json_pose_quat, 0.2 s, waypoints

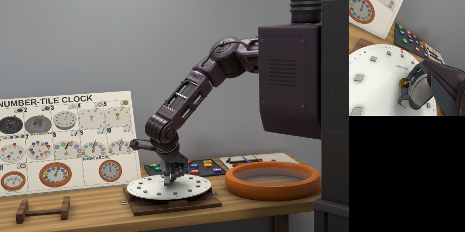R 499 -5 818, -1 1 -100, 51 -86 -1, 10, tips 14 23 90, 14 55 92, 5 36 62, -8 34 55, -17 33 50. Base. Camera -662 994 1276, 74 -65 -17, -67 -74 -4
{"arm": {"position": [0.499, -0.005, 0.818], "rotation": [0.004, -0.965, -0.264, 0.002], "gripper": 0.010, "thumb": [0.014, 0.023, 0.090], "index": [0.014, 0.055, 0.092], "middle": [0.005, 0.036, 0.062], "ring": [-0.008, 0.034, 0.055], "little": [-0.017, 0.033, 0.050]}, "base": [0.000, 0.000, 0.000]}

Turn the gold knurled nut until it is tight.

{"arm": {"position": [0.499, -0.004, 0.819], "rotation": [0.000, -0.996, -0.090, 0.003], "gripper": 0.000, "thumb": [0.015, 0.028, 0.089], "index": [0.016, 0.048, 0.089], "middle": [0.005, 0.036, 0.059], "ring": [-0.008, 0.034, 0.053], "little": [-0.017, 0.033, 0.048]}}
